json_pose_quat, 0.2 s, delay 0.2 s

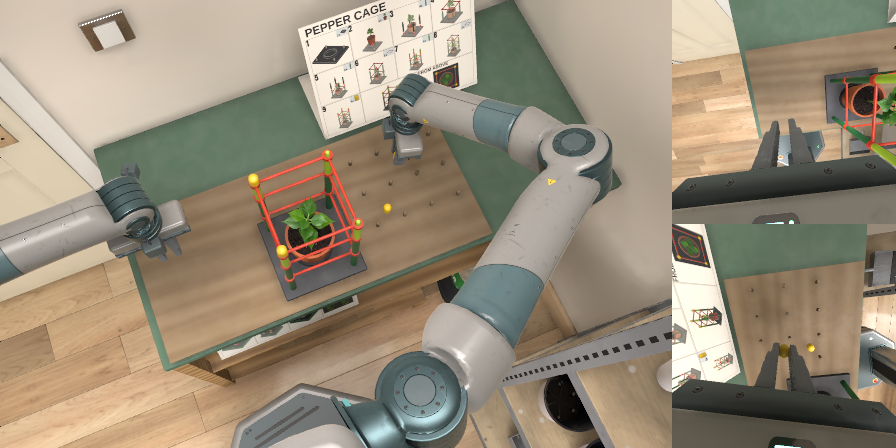R 523 -565 144, 1 0 -100, -90 43 -1, 18. L 545 -42 287, 0 0 -100, -17 -99 0, 18. Base. Camera 114 -140 1428, 26 -16 -95, -54 -84 0
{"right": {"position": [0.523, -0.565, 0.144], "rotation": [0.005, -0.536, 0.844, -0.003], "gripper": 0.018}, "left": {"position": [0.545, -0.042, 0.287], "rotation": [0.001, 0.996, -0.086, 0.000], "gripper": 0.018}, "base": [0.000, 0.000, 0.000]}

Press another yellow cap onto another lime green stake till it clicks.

{"right": {"position": [0.526, -0.524, 0.247], "rotation": [0.003, -0.536, 0.844, 0.001], "gripper": 0.000}}
